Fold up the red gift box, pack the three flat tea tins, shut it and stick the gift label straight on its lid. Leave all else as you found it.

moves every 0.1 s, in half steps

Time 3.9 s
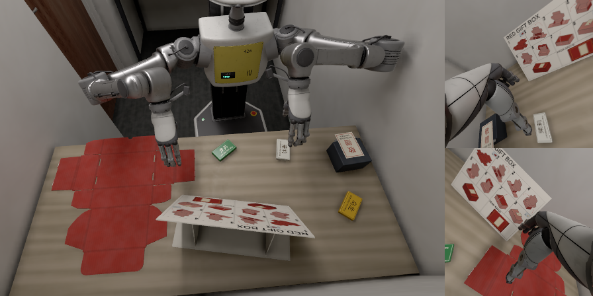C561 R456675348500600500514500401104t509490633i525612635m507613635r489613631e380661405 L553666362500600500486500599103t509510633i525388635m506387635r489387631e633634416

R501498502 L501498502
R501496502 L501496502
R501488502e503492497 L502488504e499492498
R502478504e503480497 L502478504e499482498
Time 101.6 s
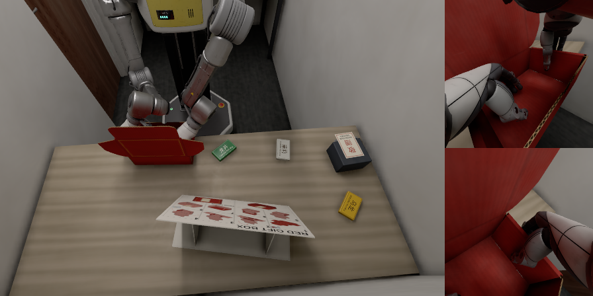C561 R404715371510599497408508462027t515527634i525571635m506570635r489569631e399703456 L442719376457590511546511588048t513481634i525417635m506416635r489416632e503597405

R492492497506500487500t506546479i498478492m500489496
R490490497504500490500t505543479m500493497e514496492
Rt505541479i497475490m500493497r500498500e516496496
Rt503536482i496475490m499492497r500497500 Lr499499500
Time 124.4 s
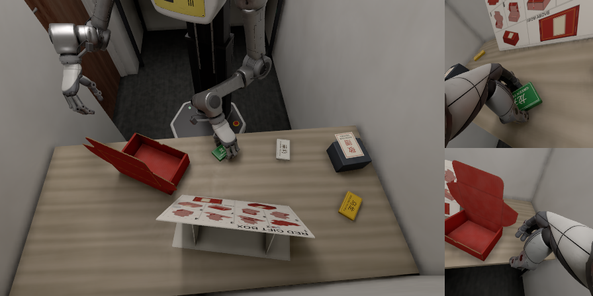C561 R378667390532594489465501406049t513518634i525584636m506583635r489584631e353669492 L497721369495600495433500574056t513486634i525414635m507413635r489414632e536684460

Lm500505500
Lm500501500r500499500
Lt500492500i500504500r500501500
Lt501485499i499508500m500502500
Lt501481498i499510499m500504499r500502500
L501494502t501483498m500505499r500503500
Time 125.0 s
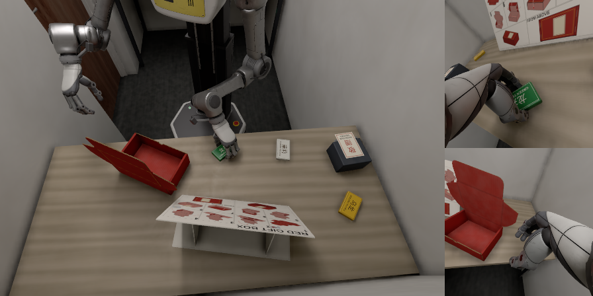C561 R378667390532594489465501406049t513518634i525584636m506583635r489584631e353669492 L497721370495600495433500574054t513485634i525415636m507415635r489414631e536684460

L503466501t501482497i500511498m500507499
L502438499t501482497
L501450502t501482497
L501480502t501482497i499509499
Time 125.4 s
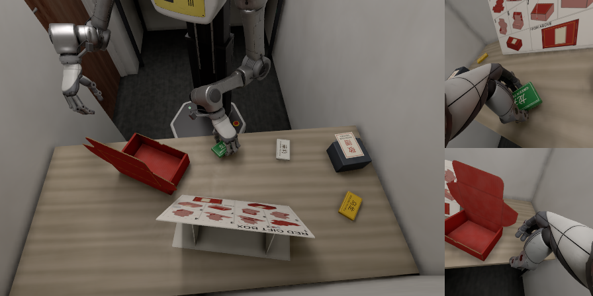C561 R378667390532594489465501406049t513518634i525584636m506583635r489584631e353669492 L497712370494600495433500574053t513485634i525416635m507415635r489415631e535684459

Lt501481497
Lt501481498
Lt501482498
Lt501482498
L501466502500504500500t501482497e505498485
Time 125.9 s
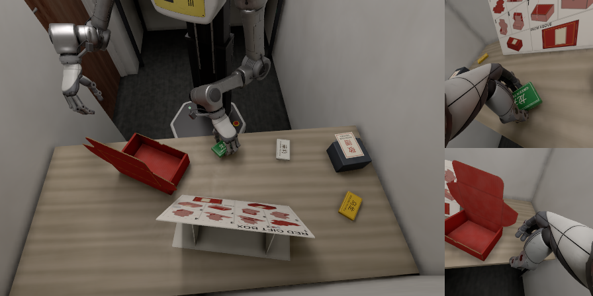C561 R378667390532594489465501406049t513518634i525584636m506583635r489584631e353669492 L497712370495600496433500574053t513485634i525416635m507415635r489415631e534684459

L501410502500512500500t501481497e507496465
L501388502500528500500t501481497e521492457
L501410502500548500500t501482498e548486465
L491446499500562500500t501482498e567480473
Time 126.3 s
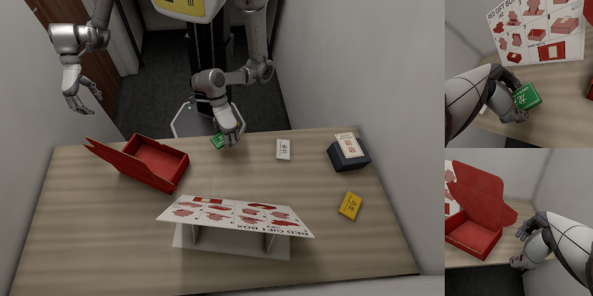C561 R378668390532594489465501406049t513518634i525584636m506583635r489584631e353669492 L497694370494600496449500586053t513485634i525416635m507415635r489415631e540682452

L476474495500566500500t500482497e565478474
L446490485500566500500t500482497e540482456
L410494470501564502500t500482497e506486431
L382492459501556502500t500482497e472490410
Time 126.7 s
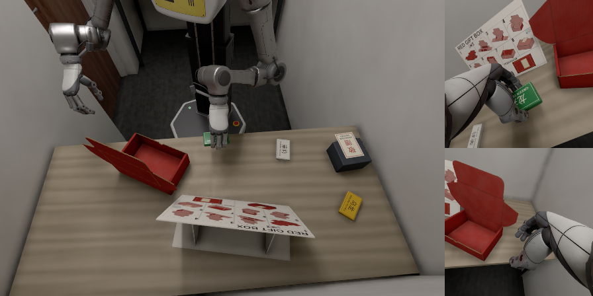C561 R378667390532594489465501406049t513518634i525584636m506583635r489584631e353669492 L486690366493600500494500600053t513485634i525416635m507415635r489415631e548678442

L370492456499546503500t500482498e448492404
L368492456499540503500t500482498
L369492460499536503500t500482498
L371494464499532503500t500482497
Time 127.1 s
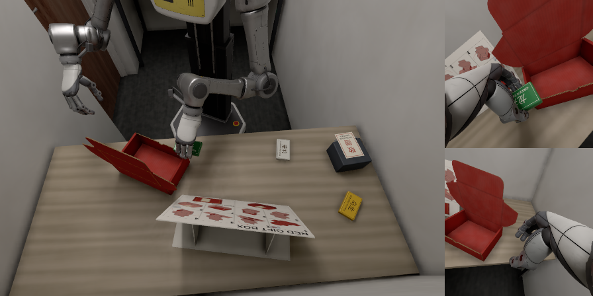C561 R378668390532594489465501406049t513518634i525584636m506583635r489584631e353669492 L462689358494600502522499598053t513485634i525416635m507415635r489415631e536676423

L371498468499528503500t500482497
L375508479499522503500t500482497
L386524495499514503500t500482497
L410548506t500482497
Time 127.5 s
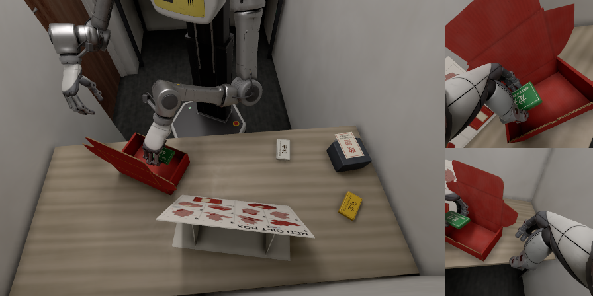C561 R378668390532594489465501406049t513518634i525584636m506583635r489584631e353669492 L433692352494600503540499592053t513485634i525416635m507415635r489415631e518674413

L444574510t500482498e468506513
L473592507t500482498
L491596504t500482498
L497586503t500482497
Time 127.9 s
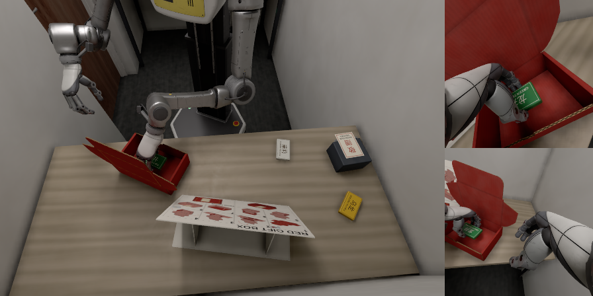C561 R378667390532594489465501406049t513518634i525584636m506583635r489584631e353669492 L425709353494600503541499591053t513485634i525416635m507415635r489415631e514676417

L501568502t500482497
L501546502t500491499i500505499m500503499r500501500
L501520502t500500501i500501500m500501500r500501500
Lt500501500i500499500m500499500r500499500
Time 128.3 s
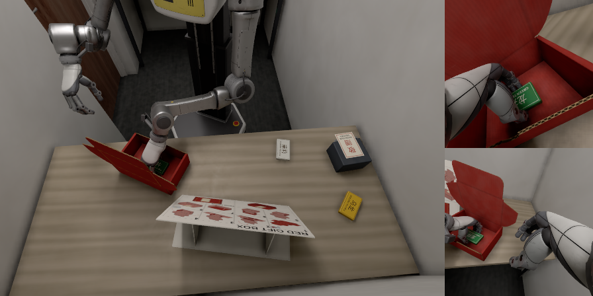C561 R378668390532594489465501406049t513518634i525584636m506583635r489584631e353669492 L424720353493600503540500591054t513486634i525415635m507415635r489415631e514677420

hold
Lt500500499i500498500m500498500r500498500
Lr500498500
Lt499504500i500495500m500495500r500495500
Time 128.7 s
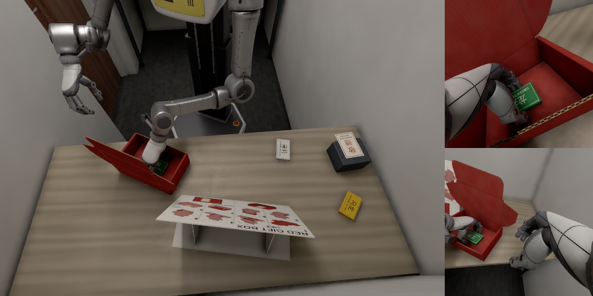C561 R378668390532594489465501406049t513518634i525584636m506583635r489584631e353669492 L424720353493600503540500591058t512487634i525413635m507413635r489413631e514677420

Lt499505500i500494500m500494500r500494500
Lt499503500r500495500
hold
hold
hold
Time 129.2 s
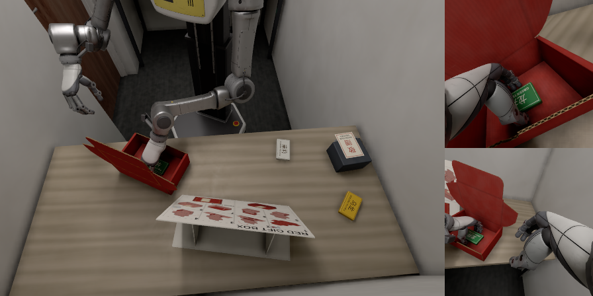C561 R378668390532594489465501406049t513518634i525584636m506583635r489584631e353669492 L424720353493600503540500592067t512491634i525408635m507407635r489407631e514677420

L504440500t500503500i500497500m500497500r500497500
L511382500t500501500i500499500m500499500r500499500e505484465
L526358496t499504500i500496500m500496500r500496500
L550372495
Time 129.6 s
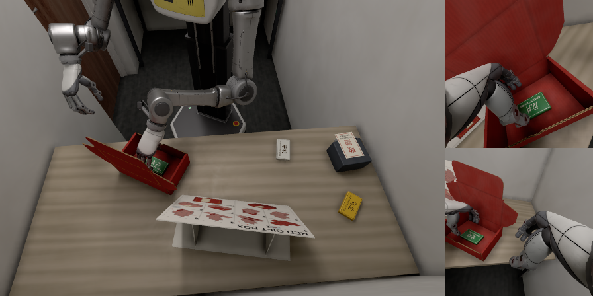C561 R378668390533594489465501406049t513518634i525584636m506583635r489584631e353669492 L428697352492600503540501592073t511494634i525405635m507404635r489404631e516675415

L587414501502494499500i500497500r500497500
L622456509502486499500
L639486523501478497500
L641496533499472498500e591512560
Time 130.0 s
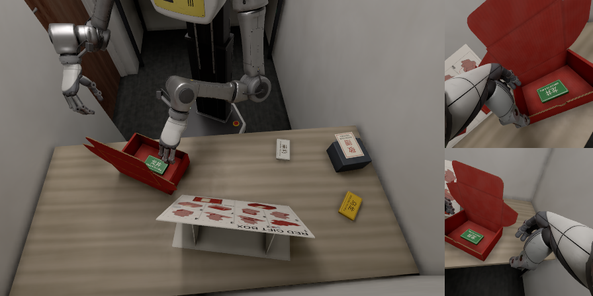C561 R378667390533594489465501406049t513518634i525584636m506583635r489584631e353669492 L452689356492600502529500596076t511495634i525403635m507403635r489402631e530676419

L639500539499468498500
L638500541501468497500
L637502544502466499500
L637502544502466499500
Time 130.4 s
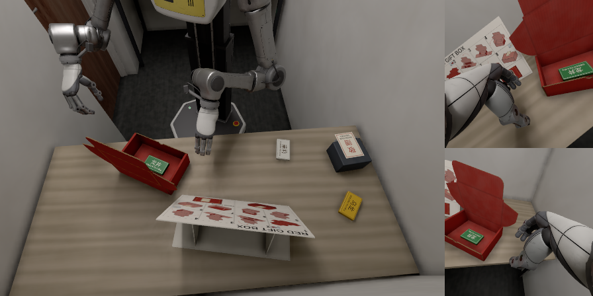C561 R378667390533594489465501406049t513518634i525584636m506583635r489584631e353669492 L481689364491600500506500600076t511495634i525403635m507403635r489402631e547677436

L635502545501464497500e570490588
L637504544501462497500e567484590
L636504542501460497500
L634504538501458497500
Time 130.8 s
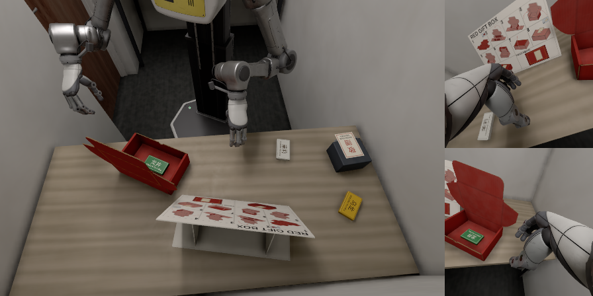C561 R378667390532594489465501406049t513518634i525584636m506583635r489584631e353669492 L509690373492600499479499598076t511495634i525403635m507403635r489402631e561675456

L632504533501454497500
L632506526501448497500e520484572
L624508519500444496500e504492552
L614508510500440496500e489504531
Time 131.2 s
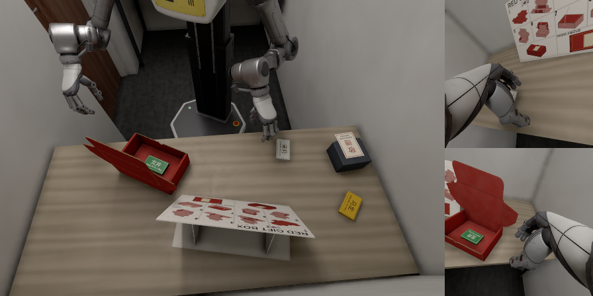C561 R378667390532594489465501406049t513518634i525584636m506583635r489584631e353668492 L535692377493600497445499583076t511495634i525403635m507403635r489402631e565671472

L594508498499440498500e474516504
L578508490499440498500e466522481
L564508483501442497500
L556512479501442497500
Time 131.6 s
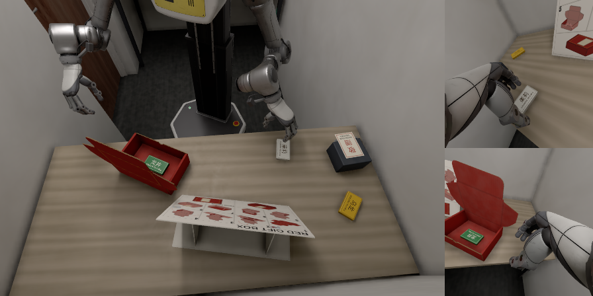C561 R378667390532594489465501406049t513518634i525584636m506583635r489584631e353669492 L551694375495600494415498553076t511495634i525403635m507403635r489402631e559675470

L552518479501444497500
L548528480501448497500
L543550483499454498500e469512467
L535566486499464498500
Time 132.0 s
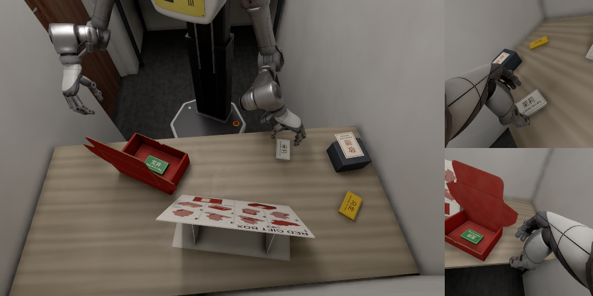C561 R378667390532594489465501406049t513518634i525584636m506583635r489584631e353669492 L560702370497600493402498520076t511495634i525403635m507403635r489402631e551679462

L520546492499480498500
hold
L501500502499498498500
hold
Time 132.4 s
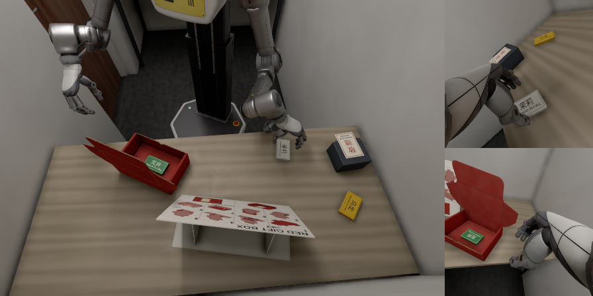C561 R378667390532594489465501406049t513518634i525584636m506583635r489584631e353669492 L562707370498600493401499514076t511495634i525403635m507403635r489402631e549680461

L501502502
L501516502
L501534502499500498500
L501542502
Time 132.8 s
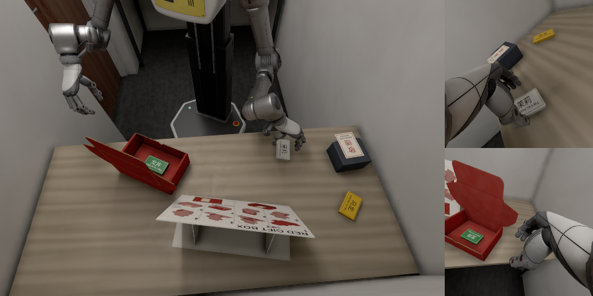C561 R378667390532594489465501406049t513518634i525584636m506583635r489584631e353669492 L562710369499600493401500514076t511495634i525403635m507403635r489402631e548680462

L501544502t500498500i500502500m500502500r500501500
L501544502500498500500t500497500i500501500m500501500r500503500e498500505
L501540502t500491500i499504500m500502500
L501524502t500499500i500501500
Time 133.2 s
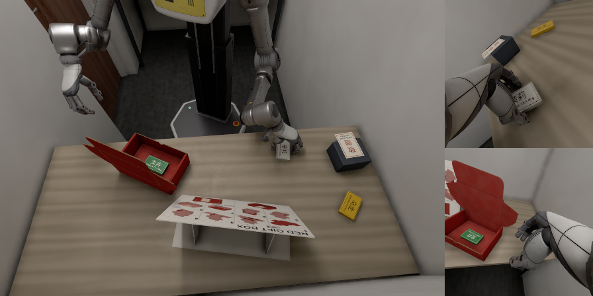C561 R378667390532594489465501406049t513518634i525584636m506583635r489584631e353669492 L562720369499600494401500513071t512492634i525404635m507404635r489404631e547681463

Li500501500
hold
Lt500499500i500502500m499502500r500501500
Lt501496500i500505500m499505500r500505500
hold
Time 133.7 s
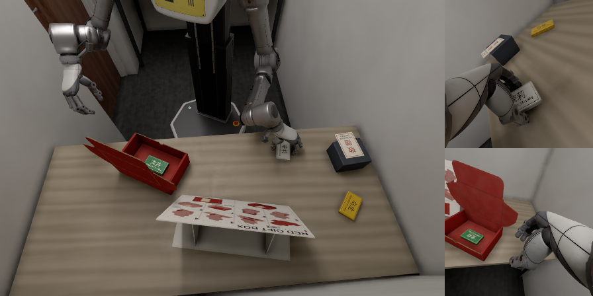C561 R378667390532594489465501406049t513518634i525584636m506583635r489584631e353669492 L562721370500600493401500513068t512491634i525408635m506406635r489406631e547681464

Lt501496500i500505500m500505500r500505500
Lt501496500i500505500m500505500r500505500
Lt501496500i500505500m500505500r500505500
Lt501496500i500505500m500505500r500505500
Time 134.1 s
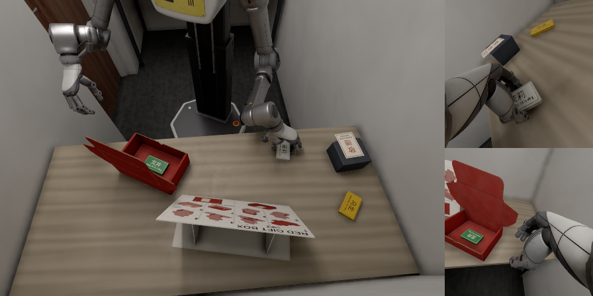C561 R378667390532594489465501406049t513518634i525584636m506583635r489584631e353669492 L562721370499600493401500513057t513486634i525414635m506412635r489413631e547681464

Lt500501500i500501500m500505500r500505500
Li500499500m500505500r500500499
Li500499500m500505500r500499500
Lt500496500i500502500m501500500r500501500
Lt501488499i499506499m500501499r500501500
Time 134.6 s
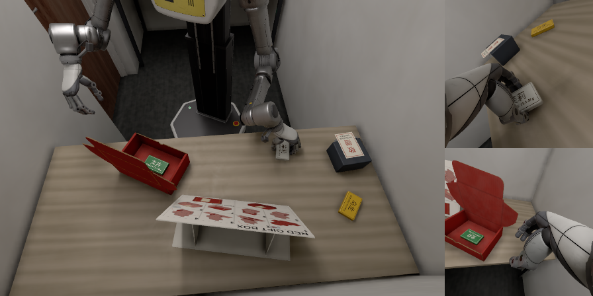C561 R378667390532594489465501406049t513518634i525584636m506583635r489584631e353669492 L562721370499600493401500513056t512487634i525415636m507416635r489415631e547681464

Lt501482498i499510499m500503499r500502500
Lt501481498m500505499r500503500
L501494502t501482498i500510499m500506499
L501464502t501482498
L501438502t501482497
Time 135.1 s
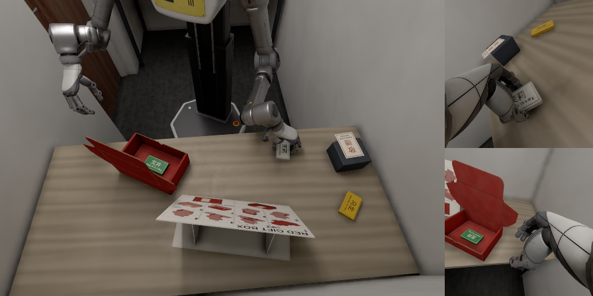C561 R378667390532594489465501406049t513518634i525584636m506583635r489584631e353669492 L562718370499600493401500513053t513485634i525416635m507416635r489415632e547681463

L498450501t501482497m500506499
L499480503t501482497
L501496502t501482497r500504499
Lt501482498
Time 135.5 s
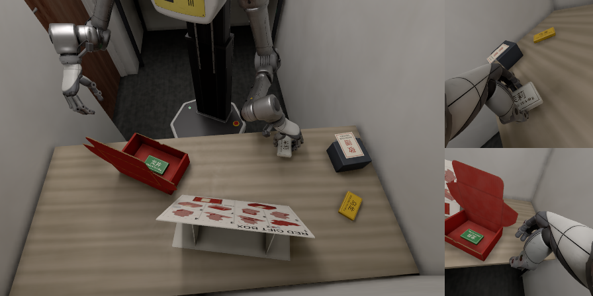C561 R378667390532594489465501406049t513518634i525584636m506583635r489584631e353669492 L562712370499600493401500513053t513485634i525416635m507416635r489415632e547681462

L499490503500502500500t501482498
L488442507500512500500t501482498r500503500e518494497
L475398512500524500500t501481497e532488494
L459400521500542500500t501481497e540486508
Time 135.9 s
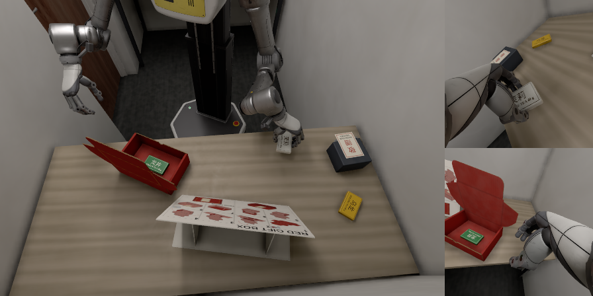C561 R378667390532594489465501406049t513518634i525584636m506583635r489584631e353668492 L560701370499600493402500522053t513486634i525417635m507416635r489416631e551679462

L447430528500556500500t501481497e542482528
L441460530500564500500t501482498e546478544
L438480527500566500500t501482498e545474547
L427492521501566502500t501482498e541476537
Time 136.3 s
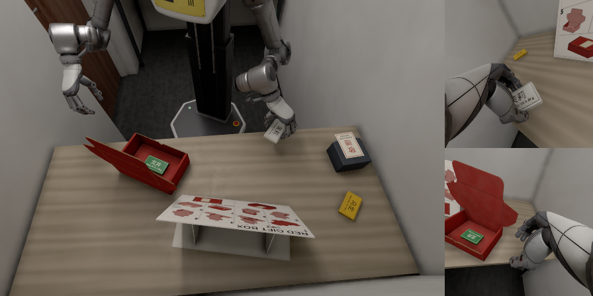C561 R378667390532594489465501406049t513518634i525584636m506583635r489584631e353669492 L548691376497600494421501561053t513486634i525417635m507416635r489416632e560675470

L415496513501566502500t501481498e535478518
L395496502501566502500t501481497e524488490
L379496493501562502500t501481497e510498461
L368496482501558502500t501481497e492508437
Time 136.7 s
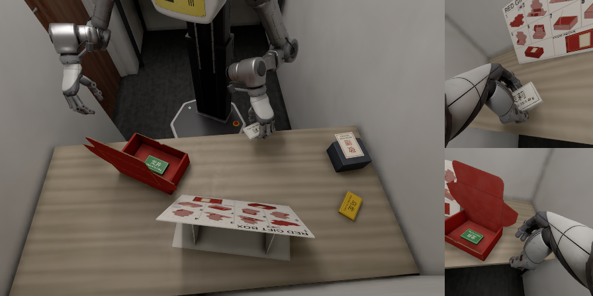C561 R378667390532594489465501406049t513518634i525584636m506583635r489584631e353669492 L526691376495600497456501590053t513485634i525417635m507416635r489416632e565672468

L365496475501552502500t501482497e477514421
L364496469501546502500t501482498e463518409
L367496465501542502500t501482498
L368496463502540504500t501482498
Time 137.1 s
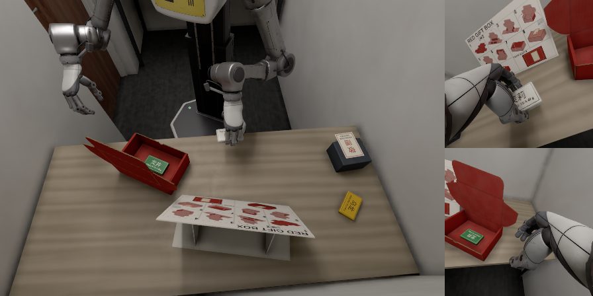C561 R378668390532594489465501406049t513518634i525584636m506583635r489584631e353669492 L499690370495600499489500599053t513486634i525417635m507416635r489416632e557676450

L369496460502536504500t501481497
L369496460499534503500t501481497
L369496460499534503500t501481497
L372496461499532503500t501482498e429494415
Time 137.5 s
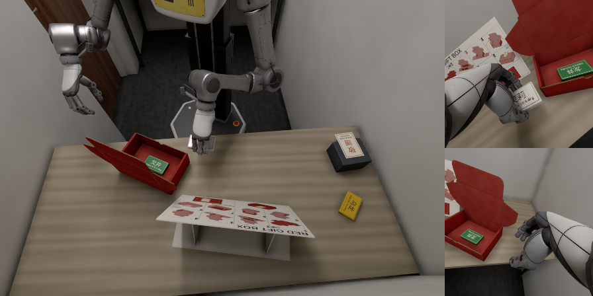C561 R378667390532594489465501406049t513518634i525584636m506583635r489584631e353669492 L471690361494600501514499599053t513485634i525417635m507416635r489416632e543678432

L374496465499530503500t501482498e428488417
L372498468501528502500t501482498
L374500471501528502500t501481497
L378504481499522503500t501481497
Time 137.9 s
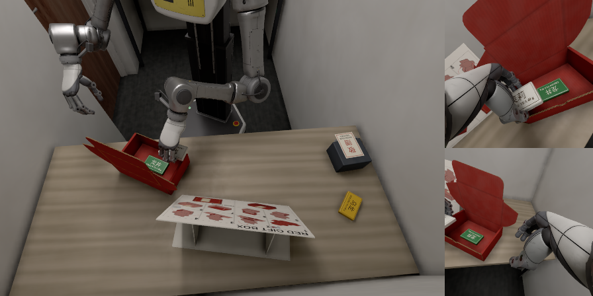C561 R378668390532594489465501406049t513518634i525584636m506583635r489584631e353669492 L448690354495600503531499595053t513486634i525417635m507416635r489416632e527675416

L386514490499516503500t501481497
L412542501t501482498m499506499
L442570506t501482498
L469588508t501482498
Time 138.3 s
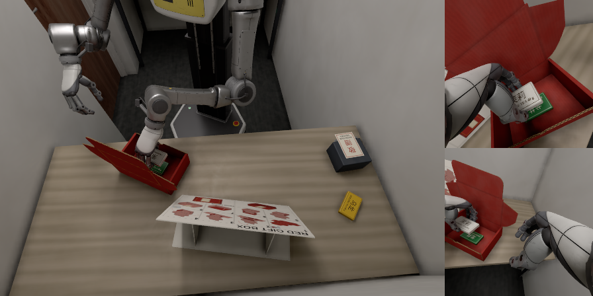C561 R378668390532594489465501406049t513518634i525584636m506583635r489584631e353669492 L427697352495600504540498591053t513486634i525417635m506416635r489416632e514674414

L487588505t501481498e499510520
L497576503t501481498
L503558501498500501500t500486498i499507499m500504499
L503532501t500495500i500502500m500501500r500501500
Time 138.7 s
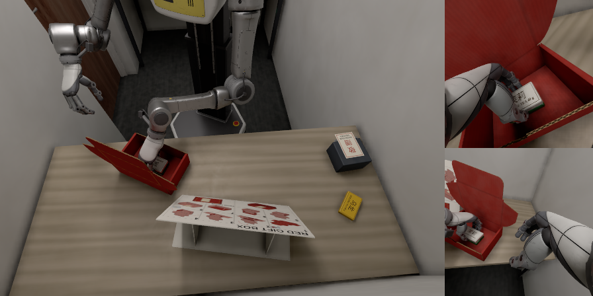C561 R378667390532594489465501406049t513518634i525584636m506583635r489584631e353669492 L424714353495600504540499591053t513486634i525417635m506416635r489416632e514676418

Lt500501500i500499500m500499500r500499500
hold
Li500499500m500499500r500499500
Lt500501500i500499500m500499500r500498500
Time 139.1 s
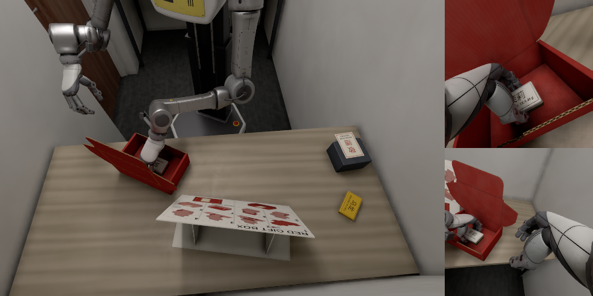C561 R378668390532594489465501406049t513518634i525584636m506583635r489584631e353669492 L424716353495600503541499591056t512488634i525415636m506415635r489415632e514677418

Lt500503500i500497500m500497500r500496500
Lt499506500i500492500m500493500r500492500
Lt499504500i500493500
Lt500501500
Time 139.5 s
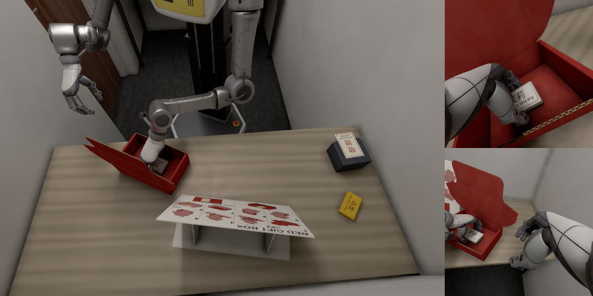C561 R378667390532594489465501406049t513518634i525584636m506583635r489584631e353669492 L424716353495600503540499591067t512492634i525408636m506409635r489408632e514677418

hold
hold
L506444500505500513500t500502500i500497500m500497500r500497500
L516390498510500524500t500501500i500498500r500498500
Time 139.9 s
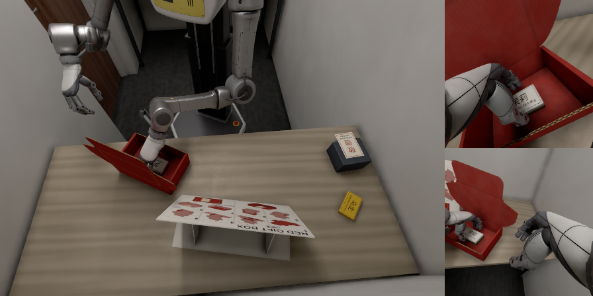C561 R378668390533594489465501406049t513518634i525584636m506583635r489584631e353669492 L425709353488599505540500591070t511493634i525406636m506406635r489405632e515677418

L538370493511500528500t499504500i500496500m500495500r500496500e544488476
L561388490512500523500
L594426486508496514500
L620466482502492506500
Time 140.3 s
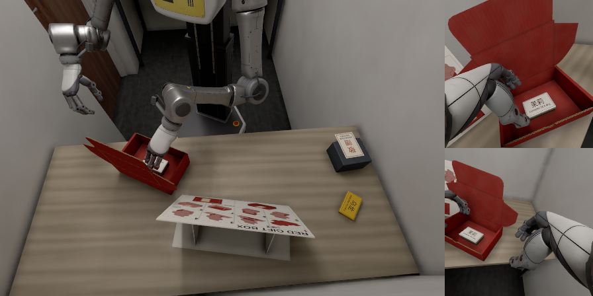C561 R378668390533594489465501406049t513518634i525584636m506583635r489584631e353669492 L439690350475596511539500592077t511496634i525403636m506402635r489402632e527675415

L634490480500488500500
L636496479500486500500
L634498480502484499500
L634498480502482499500
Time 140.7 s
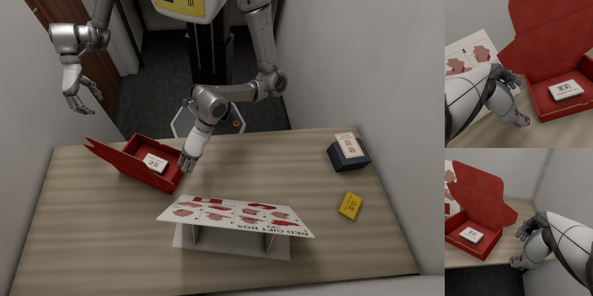C561 R378667390533594489465501406049t513518634i525584636m506583635r489584631e353669492 L464689346474596508530500595077t511496634i525403636m506402635r489402632e546673422

L632498481499482498500
L632500481499484498500
L631500482499484498500e574472535
L631500482500482500500e571470536
